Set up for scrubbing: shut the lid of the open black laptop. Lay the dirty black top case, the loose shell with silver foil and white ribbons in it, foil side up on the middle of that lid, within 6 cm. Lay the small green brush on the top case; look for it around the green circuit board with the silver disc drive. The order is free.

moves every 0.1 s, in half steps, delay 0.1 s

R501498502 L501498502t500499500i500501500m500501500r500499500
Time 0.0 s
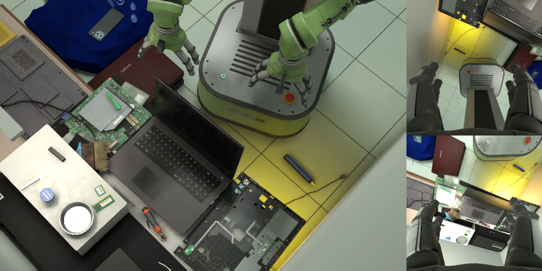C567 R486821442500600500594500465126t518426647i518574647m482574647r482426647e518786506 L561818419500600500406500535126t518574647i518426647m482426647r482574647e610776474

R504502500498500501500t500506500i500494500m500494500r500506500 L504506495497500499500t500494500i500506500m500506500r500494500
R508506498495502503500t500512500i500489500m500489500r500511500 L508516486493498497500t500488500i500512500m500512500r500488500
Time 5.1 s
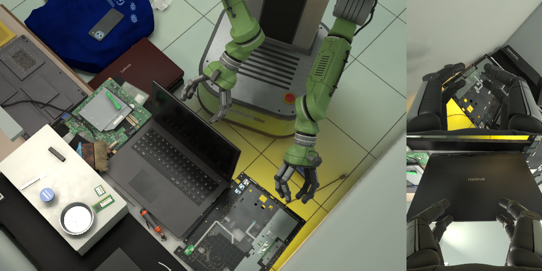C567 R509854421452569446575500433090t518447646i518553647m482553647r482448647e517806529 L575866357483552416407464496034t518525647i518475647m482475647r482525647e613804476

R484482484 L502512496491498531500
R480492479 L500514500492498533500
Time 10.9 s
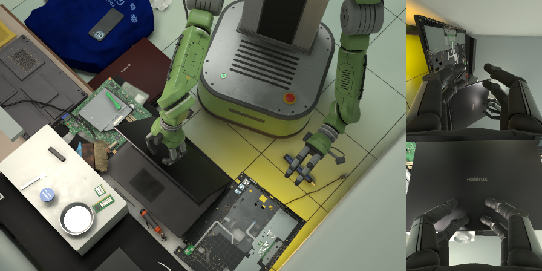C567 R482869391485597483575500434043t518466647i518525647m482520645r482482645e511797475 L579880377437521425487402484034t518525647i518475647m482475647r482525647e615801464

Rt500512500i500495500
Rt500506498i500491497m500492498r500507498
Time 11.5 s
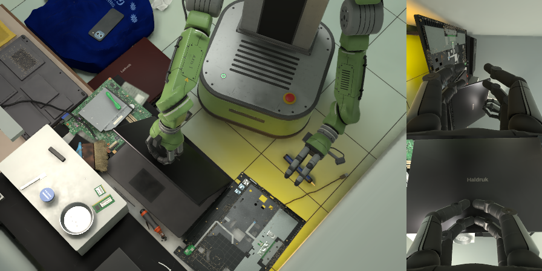C567 R482871391485597483575500434000t518489642i518499638m482505641r482495641e511797475 L579880377437521425486402483034t518525647i518475647m482475647r482525647e615801464

R501526502t500492505i500520509m500514506r500486506e499530498 L501526502e499530503
R499544503t500492504m500515506r500486506e499540498 L500540500e500540500
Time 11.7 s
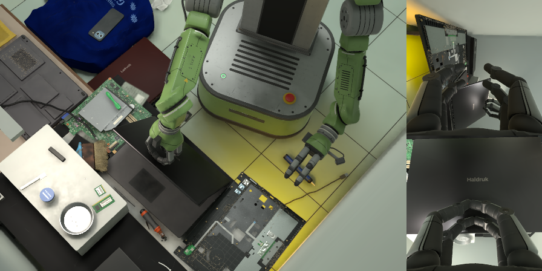C567 R482872391485597482575500434000t518488644i518503641m482506641r482494641e511800475 L579882377437521425487402484034t518525647i518475647m482475647r482525647e615804464

R498560501m500513505r500486505e499540494 L497550499e501544490
R498564501m500512504r500487504e499540494 L497552499e500546488
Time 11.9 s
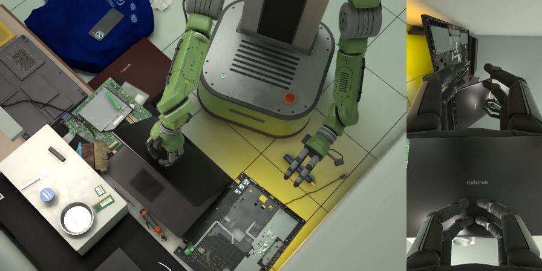C567 R482877391484597482575500434019t518482646i518517647m482512644r482489644e511804475 L579887378437521425487402484034t518525647i518475647m482475647r482525647e615809463

R499560503i500501500m500511504r500488504e498542497 L500550500e500544493
R499554505m500510504r500490504e498542497 L500542500e500544500
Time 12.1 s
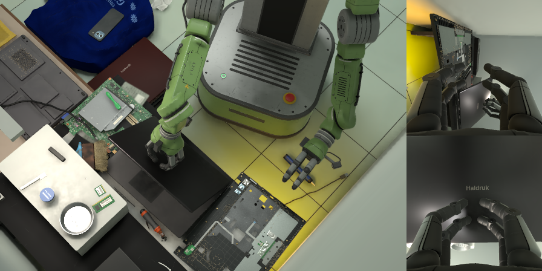C567 R482882390484597482575500434021t518481646i518518647m482515645r482485644e511809475 L579893377437521425487402484034t518525647i518475647m482475647r482525647e615814462

R500552507t500501500m500509504r500491504e499542498 L500540500e500542504
R501554506e498542497 L498542501e500542500
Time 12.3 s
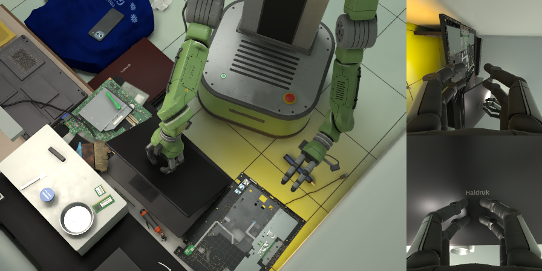C567 R482887390484597482575500434021t518481646i518518647m482518646r482482646e511814475 L579898377437521425487402484034t518525647i518475647m482475647r482525647e615819462

R501558506r500493504e498542497 L500544500e500542500
R501556506e498542497 L500542500e499542503
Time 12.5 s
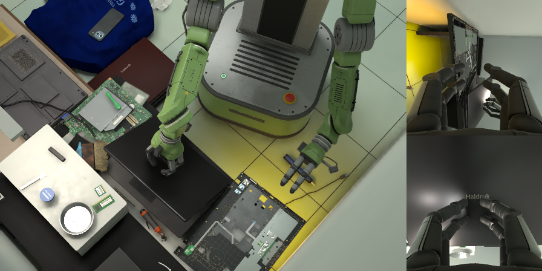C567 R482891390484597481575500434021t518482646i518518647m482519647r482480646e511818475 L579902377437521425487402484034t518525647i518475647m482475647r482525647e615823462

R502558508r500495503e498542497 L500542500e498542501
R503558510m500504502r500496502e498542497 L498542501e499542503
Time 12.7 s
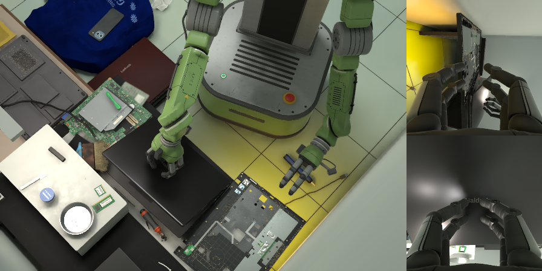C567 R481896390484597481575500434020t518482646i518518647m482521647r482480647e511823475 L579907377437521425487402484034t518525647i518475647m482475647r482525647e615828462

R503552510m500502502e499542498 L498536501e499540510
R502540511m500502501e498538501 L500524500e499532517
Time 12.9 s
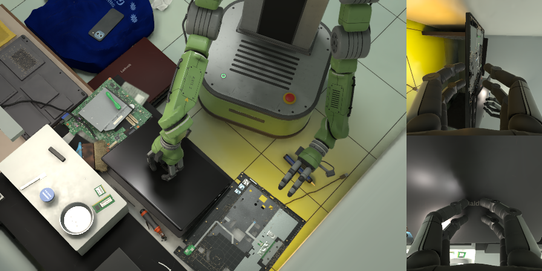C567 R481900390484597481575500434020t518482646i518518646m482522648r482479648e511828474 L579912377437521425487402484034t518525647i518475647m482475647r482525647e615833463

R503530512m500500501r500498501
Rm500498499r500501500
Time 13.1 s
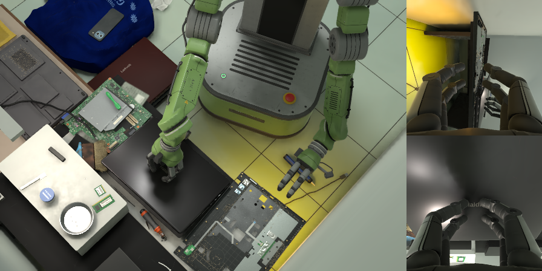C567 R481902389484597482575500434019t518482646i518518646m482523649r482478649e511830474 L579914377437521425487402483034t518525647i518475647m482475647r482525647e615835464

R504524511t501499501m500496498
Rm500495497r500502499
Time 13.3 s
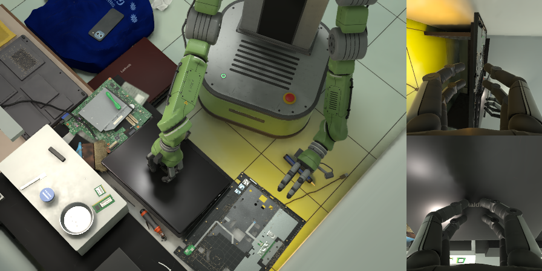C567 R481902389485597482575500434019t518483646i518518646m482522649r482478649e511830474 L579914377437521425487402484034t518525647i518475647m482475647r482525647e615835464

Rm500497498r500503498
R503522512r500504498 Lt500497500i500503500m500503500r500497500
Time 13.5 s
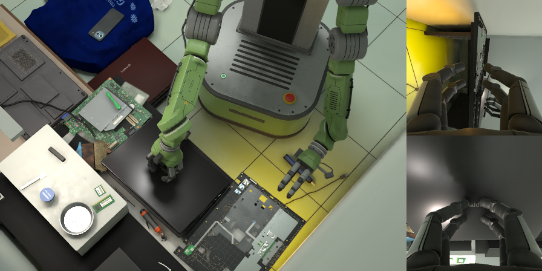C567 R481902389485597482575500434019t518483646i518518646m482518646r482479648e511830474 L579914377437521425487402484034t518525647i518475647m482475647r482525647e615835464

R498514513t501499502i500501502 L497502499502500499500t500494499i500509498m500509498r500491498
R492504514501500502500 L492504495504500495500t500498500i500503500m500503500r500497500
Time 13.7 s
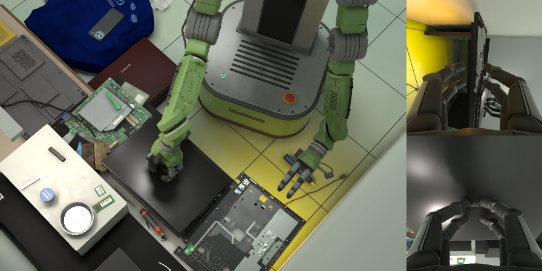C567 R481902390485597483575500434019t518484646i518518646m482518646r482481647e511830474 L579914377437522425486402483028t518522647i518478647m482478647r482522647e615835464

R476486514 L487506489506500494500
R460470515500502504500t500498501 L482506485508500493500
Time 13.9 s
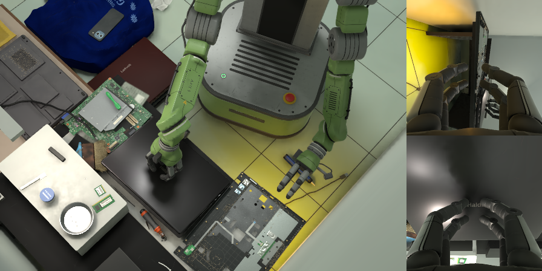C567 R479901391485597483575501434022t519482648i518519648m482518646r482482647e510830475 L577915376438525426484403481026t518521647i518480646m482480646r482520646e615834464

R444460512499502505500t500500499i500499500 L480504482506500494500
R437468519500500504500i500499499 L477504481506500494500i500499500m500499500r500501500
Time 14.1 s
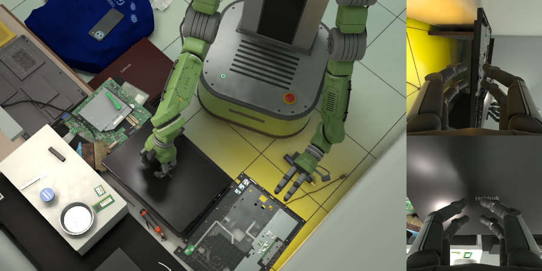C567 R473896392483597483574501433022t519481648i518519648m482518646r482482647e509830476 L575916374438528427482404478027t518522647i518479647m482479647r482521647e614834463

R426482524500500504500t499501499 L479502477
R418492526500502504500 L482502478
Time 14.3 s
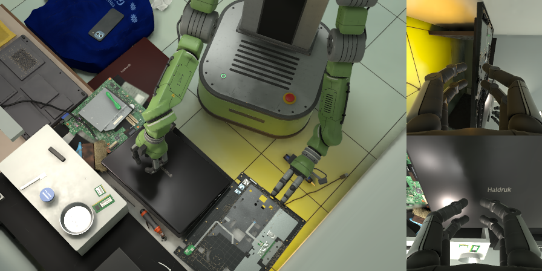C567 R465894395481597483574503433020t519482647i518518647m482518646r482482647e506830477 L573916371439530427480405477028t518522647i518478647m482478647r482522647e613833461

R417498529502502503500 L485500483
R417500529502500503500 L487500487t500497500i500503500m500503500r500497500
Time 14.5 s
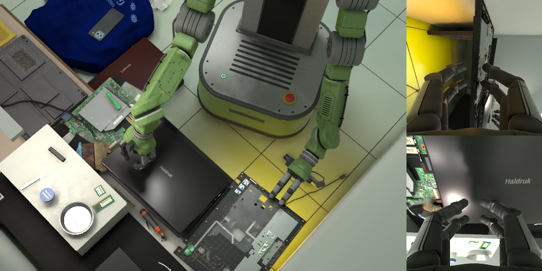C567 R456894398480597484574504433020t518482647i518518647m482518646r482482647e503829477 L571916369439530427481405477028t518522647i518478647m482478647r482522647e613833458

R418502531502500503500 L492500491t500495500i500505500m500505500r500495500
R417500529500502504500 L497498495t500495500i500505500m500505500r500495500
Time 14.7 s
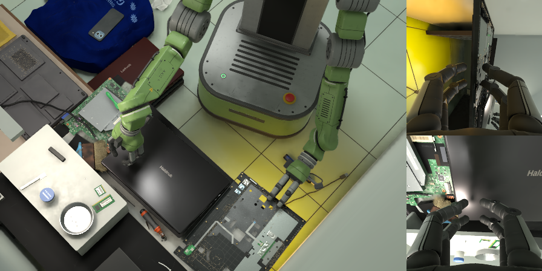C567 R447894401479597484574505433020t518482647i518518647m482518646r482482647e499828477 L570916368439530427480405477023t518520647i518480647m482480647r482520647e612833457

R417500529500502504500 Lt500495500i500505500m500505500r500495500
R421502529 L500498500t500495500i500505500m500505500r500495500
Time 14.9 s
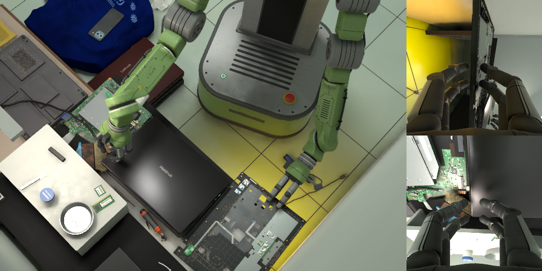C567 R437895404478596485573506432020t518482647i518518647m482518646r482482647e495827477 L570916368439530427480405477018t518517647i518483647m482483647r482517647e612833457

R434506523 Lt500495500i500505500m500505500r500495500
R449512516502500503500 Lt500495500i500506500m500506500r500494500
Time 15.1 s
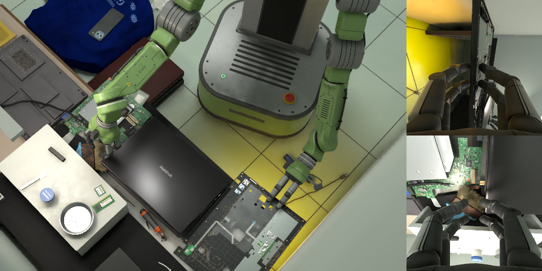C567 R430895407478596485573506432020t518482647i518518647m482518646r482482647e492825476 L570916368439530427480405477011t518513647i518486647m482486647r482514647e612833457

R466520509 Lt500495500i500506500m500506500r500494500
R480526502 Lt500499500i500506500m500506500r500494500
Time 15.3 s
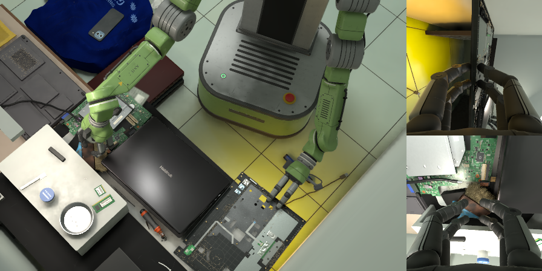C567 R426898408477596486573507432020t518482647i518518647m482518646r482482647e489823475 L570916368439530427480405477006t518512647i518489647m482489647r482512647e612833457

R488526500 Li500506500m500506500r500500499
R493522500498500501500 Lt500493497i500507497m500507497r500491496
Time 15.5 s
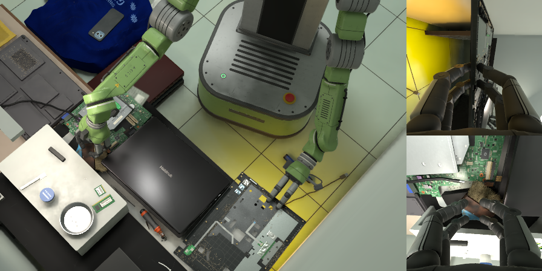C567 R424901408477596486573508432020t518482647i518518647m482518646r482482647e487822474 L570916368439530427480405477004t518512647i518492647m482492647r482511648e612833457

R491516505 Lt500481491i500522487m500522487r500474486
R489510509 Lt500471483i500534475m500534475r500460474
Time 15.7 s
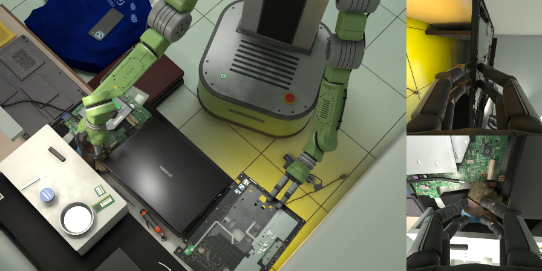C567 R423903408477596485573507432019t518482647i518518646m482518646r482482647e487821473 L570916368439530427480405477000t518510647i518494646m482494646r482510647e612833457

R484506512 Lt500469481i500538471m500538471r500458470
R481506519 Lm500538471
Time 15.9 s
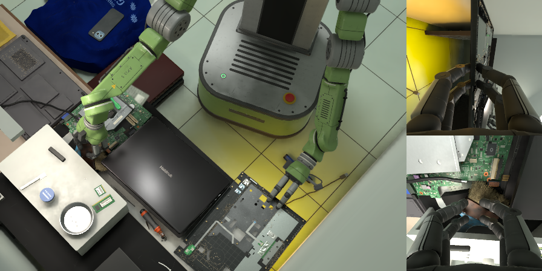C567 R421903409477596485573507432019t518482647i518517646m482518646r482482647e485821473 L570916368439530427481405477000t518508646i518494646m482494646r482508646e612833457

R480504521i500501501 Li500538471
R485500518 Lt500472483r500461472
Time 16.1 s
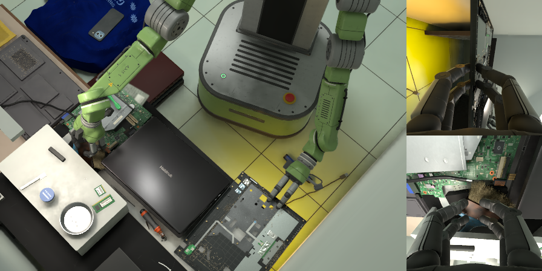C567 R419903411477596485573507432019t518482647i518517646m482518646r482482647e484821474 L570916368439530427481405477000t518508646i518494646m482494646r482508646e612833457

R492488514
R499474510
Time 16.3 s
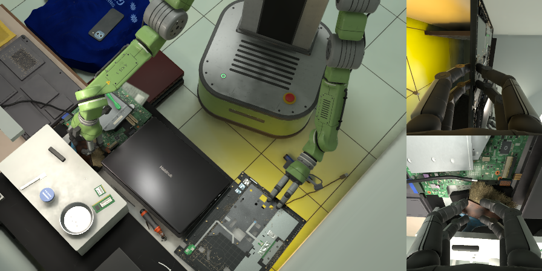C567 R418902412477596485573507432020t518482647i518518647m482518646r482482647e484821475 L570916368439530427481404477000t518508646i518494646m482494646r482508646e612834457

R512462500
R525462492
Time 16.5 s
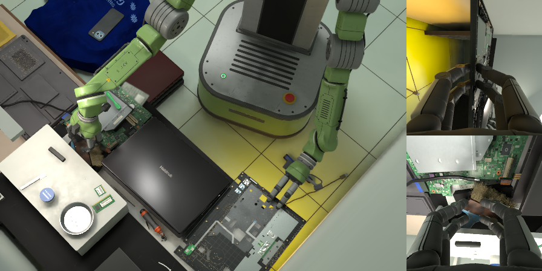C567 R419898412477596485573507432020t518482647i518518647m482518646r482482647e486823476 L570916368439530427481404477000t518508646i518494646m482494646r482508646e612834457

R544472480
R560484471
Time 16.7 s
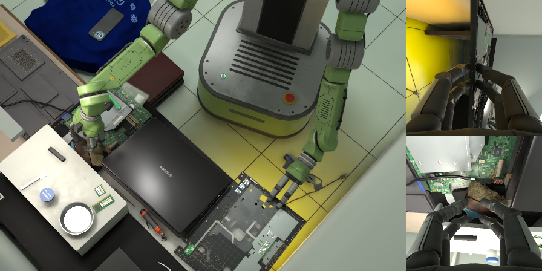C567 R423895410477596485573507432020t518482647i518518647m482518646r482482647e489824477 L570916368439530427481404477000t518508646i518494646m482494646r482508646e612834457

R571492462
R576496459
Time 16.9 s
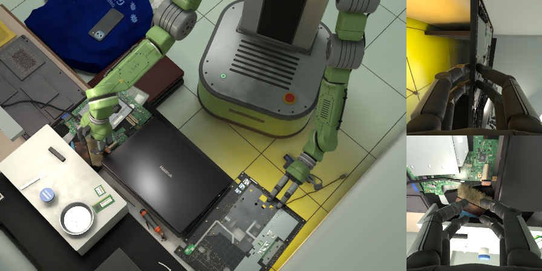C567 R431894406476596485573508432020t518482647i518518647m482518646r482482647e493825476 L570916368439530427481404477000t518508646i518494646m482494646r482508646e612834457

R577498461
R575500462
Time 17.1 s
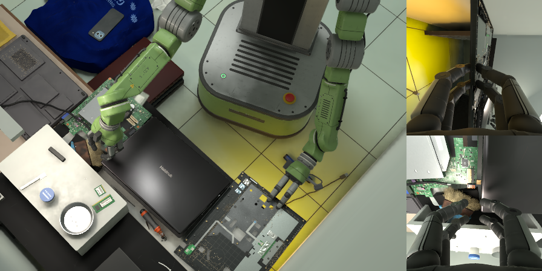C567 R439894402476596485573508432020t518482647i518518647m482518646r482482647e496826475 L570916368439530427481404477000t518508646i518494646m482494646r482508646e612834457

R564506466
R546514472
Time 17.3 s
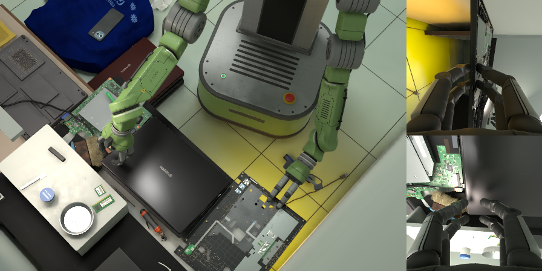C567 R446894398476596485573508432020t518482647i518518647m482518646r482482647e499827474 L570916368439530427481404477000t518508646i518494646m482494646r482508646e612834457

R528524481
R512532488
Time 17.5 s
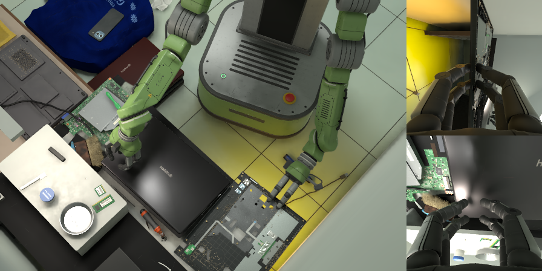C567 R450897396476596486573508432020t518482647i518518647m482518646r482482647e500826472 L570916368439530427481404477000t518508646i518494646m482494646r482508646e612834457

R502534492
R498538497
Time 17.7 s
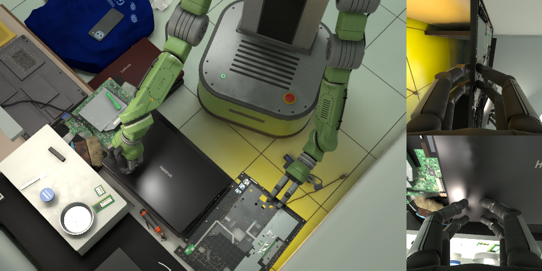C567 R450900394477596485573507432017t518482647i518515645m482518646r482482647e500825471 L570916368439530427481404477000t518508646i518494646m482494646r482508646e612833457

R493538500
R494532501i500505503
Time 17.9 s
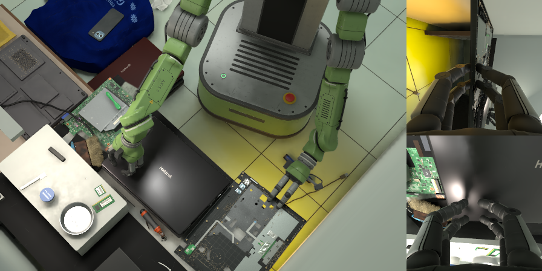C567 R450903394477596485573507432016t518482647i518514644m482518646r482482647e499824469 L570916368439530427481404477000t518508646i518494646m482494646r482508646e612833457

R495526503i500506503
R497528507t500499500i500508504
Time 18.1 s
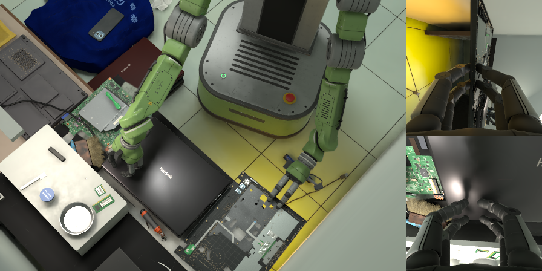C567 R450903393477596485573507432015t518482646i518513644m482518646r482482647e498823468 L570916368439530427481404477000t518508646i518494646m482494646r482508646e612833456

R497530507i500509505
R497532507t500499501i500510505 Li500539470m500539470
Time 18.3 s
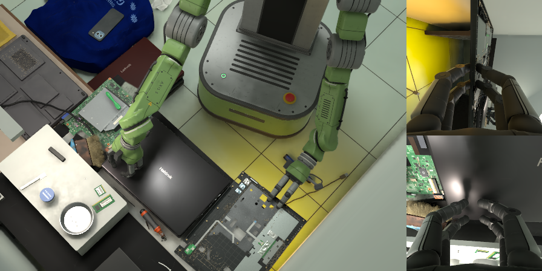C567 R450903393477596485573507432015t518482646i518513643m482518646r482482647e498823468 L570916368439530427481404477000t518508646i518494646m482494646r482508646e612833456

R498536508i500511506
R498538508i500513507
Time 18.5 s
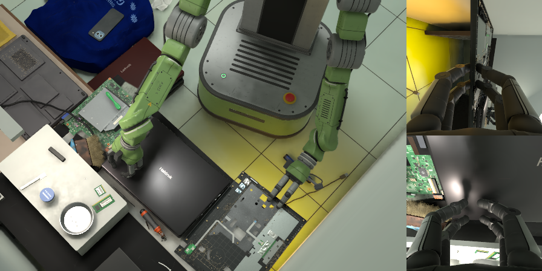C567 R450903393477596486573507432015t519482646i518513643m482518646r482482647e498822467 L570916368439529427481404477000t518508646i518494646m482494646r482508646e612833456

R498542508i500514507
R498546508t500500502i500515507
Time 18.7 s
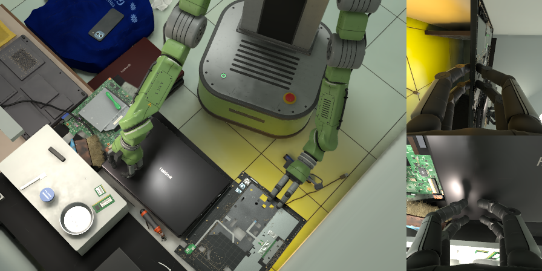C567 R450903393477596486573508432015t519482646i518512643m482518646r482482647e498822467 L570916368439529427481404478000t518508646i518494646m482494646r482508646e612833456

R497548511i500517507
Ri500518508
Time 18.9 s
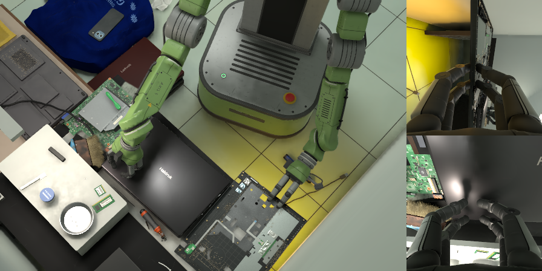C567 R450903393477596486573508432015t519482646i518513644m482518646r482482647e497822466 L570916368439529427481404478000t518508646i518494646m482494646r482508646e612833456

Ri500519508
R499550510i500521508
Rt499499502i500522508
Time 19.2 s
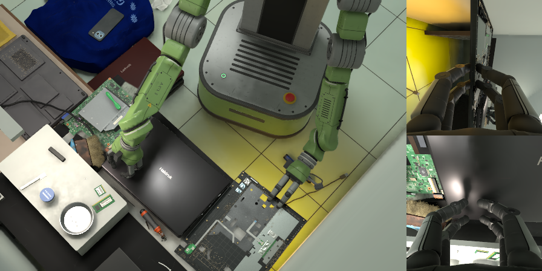C567 R450903393477596486573508432015t519482646i518513644m482518646r482482647e497821466 L570916368439529427481404478000t518508646i518494646m482494646r482508646e612834456

Ri500523509
Ri500525509
hold
Rt498500502i500526508 L497504499
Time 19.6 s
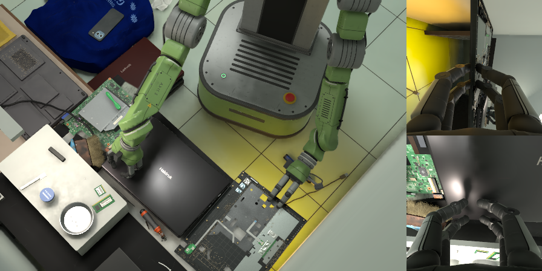C567 R450903393477596486573508432014t518482647i518512644m482518646r482482647e497821466 L570916368439529427481404478000t518508646i518494646m482494646r482508646e612834456

Ri500527508
Ri500528508
Ri500529508
Rt499499502i500530508
hold
R499546510i500531507
R499540510i500532507
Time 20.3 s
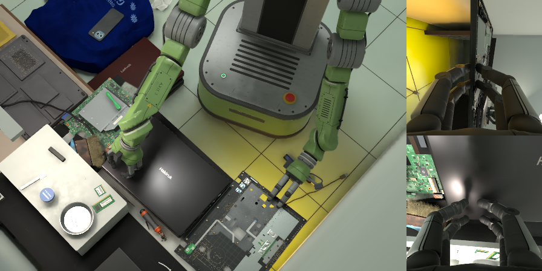C567 R450903393477596487573508432014t518483647i518513645m482518646r482482647e497821466 L570916368439529427481404478000t518508646i518494646m482494646r482508646e612834457

R498526508t499498502i500532507
R495508508i500532507 Lt500473483i500539469m500539469r500462473
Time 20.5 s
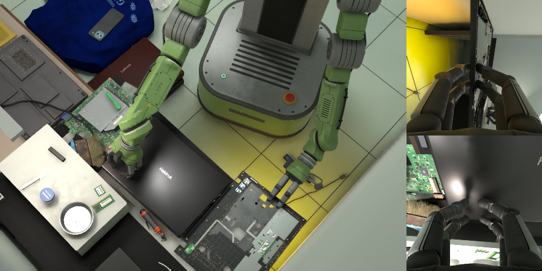C567 R449903393477596486573508432014t518484647i518514645m482518646r482482647e497822467 L570916368439529427481404478000t518508646i518494646m482494646r482508646e612834457

R485492509t500496501i500532506
R471480513t501499499i500531505
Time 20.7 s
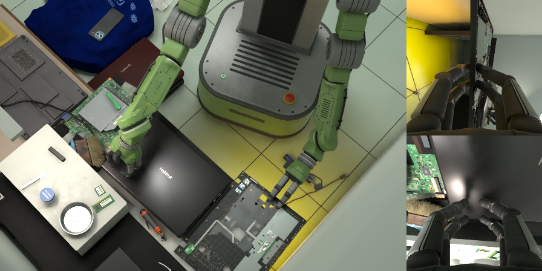C567 R448902394478596486573507433029t517481649i518526649m482518646r482482647e497823468 L570916368439530427481404478000t518508646i518494646m482494646r482508646e612834457

R457480521495500503500t501500498i500520502
R440482529t501501498i500497499 L500502500
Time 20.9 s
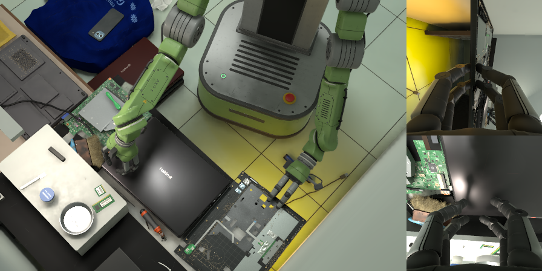C567 R443899395477596485573507433047t518481648i518544651m482518646r482482647e496824470 L570916368439530427481404478000t518508646i518494646m482494646r482508646e612834457

R436488534496500500500i500478497
R435492532i500475496
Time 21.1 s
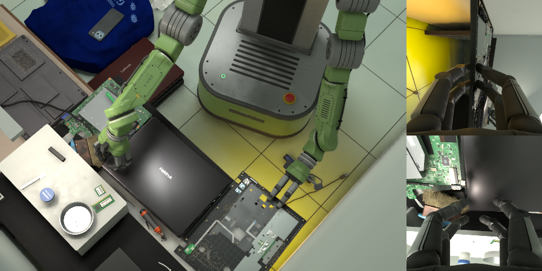C567 R436898399477596483574506432039t519482646i518537651m482518646r482482647e493824472 L570916368439530427481404478000t518508646i518494646m482494646r482508646e612834457

R445500528498498501500i500481496
R460510522498498501500
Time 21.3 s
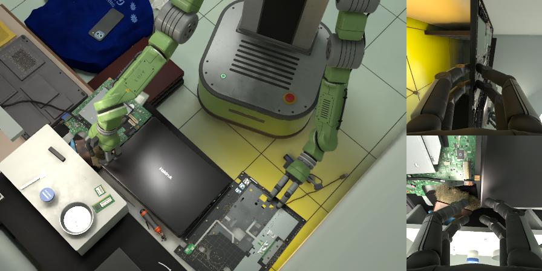C567 R430898402477596483574506433024t519482646i518522648m482518646r482482647e490823473 L570916368439530427481404478000t518508646i518494646m482494646r482508646e612834457

R475518513
R485524507
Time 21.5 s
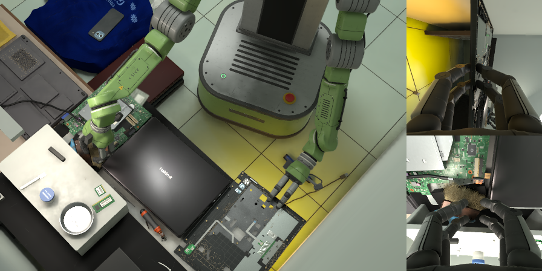C567 R427900404477596482574505433021t519482646i518519647m482518646r482482647e489822473 L570916368439530427481404478000t518508646i518494646m482494646r482508646e612834457

R493524504
R496520500
